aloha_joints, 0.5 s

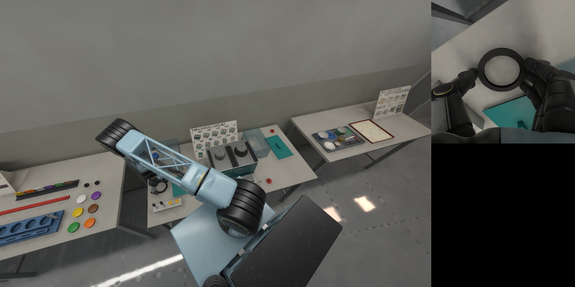R joints -26 75 -8 94 34 12 43, 652 210 23, 2 -1 -100, 61 -79 2, 99, tips 0 -64 175, 30 51 178, 0 58 178, -30 51 178. Torso joints 751. Base. Camera 0 157 1157, 49 -39 -78, -62 -79 0
[-0.458, 1.307, -0.137, 1.646, 0.593, 0.215, 0.758, 0.65, 0.000, -0.064, 0.175, 0.030, 0.051, 0.178, 0.000, 0.058, 0.178, -0.030, 0.051, 0.178, 0.751, 0.000, 0.000, 0.000]

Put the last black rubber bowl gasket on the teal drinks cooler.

[-0.464, 1.254, -0.146, 1.687, 0.589, 0.232, 0.760, 0.55, 0.000, -0.060, 0.175, 0.030, 0.049, 0.178, 0.000, 0.051, 0.178, -0.030, 0.049, 0.177, 0.751, 0.000, 0.000, 0.000]
